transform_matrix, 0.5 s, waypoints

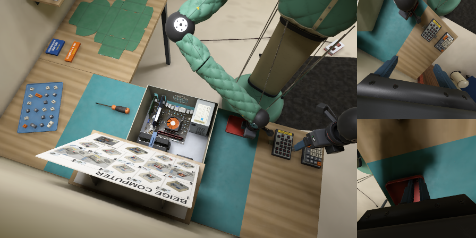R 626 72 23, 0 0 -100, 94 34 0, 14. L 694 254 401, 0 0 -100, -69 72 0, 93. Base. Camera 1111 17 1138, -28 -23 -93, -61 80 -1
right matrix: -0.343 0.939 -0.002 0.626 0.939 0.343 0.002 0.072 0.003 -0.001 -1.000 0.023; gripper: 0.014
left matrix: -0.723 -0.691 -0.004 0.694 -0.691 0.723 0.001 0.254 0.003 0.004 -1.000 0.401; gripper: 0.093
base: 0.000 0.000 0.000

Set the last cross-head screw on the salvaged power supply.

right matrix: -0.343 0.939 -0.003 0.626 0.939 0.343 0.004 0.072 0.005 -0.001 -1.000 0.022; gripper: 0.000
left matrix: -0.723 -0.691 -0.003 0.694 -0.691 0.723 0.001 0.254 0.002 0.003 -1.000 0.402
